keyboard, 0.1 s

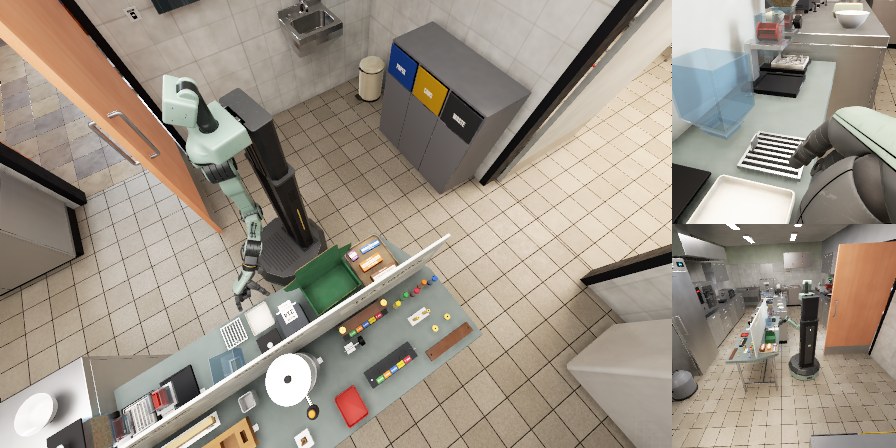R -433 1261 205, 30 81 -51, -86 -1 -52, 80, tips 19 -12 148, 19 124 149, 8 52 89, -13 49 80. Base. Camera 1353, -4 91 42, 100 4 0

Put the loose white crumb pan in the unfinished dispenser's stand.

> d1 f1 w1 x1
